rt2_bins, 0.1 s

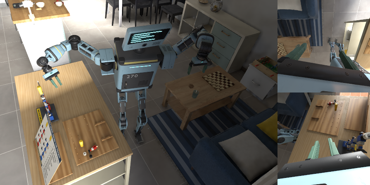R 71 -639 295, 50 41 -77, 64 -77 0, 30. L 334 367 513, 0 0 -100, 0 -100 0, 110. Base. Camera 1307 -389 1403, -67 23 -71, 25 97 8

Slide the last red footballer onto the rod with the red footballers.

0 146 140 124 125 131 145 185 128 128 128 128 128 128 0 128 128 128
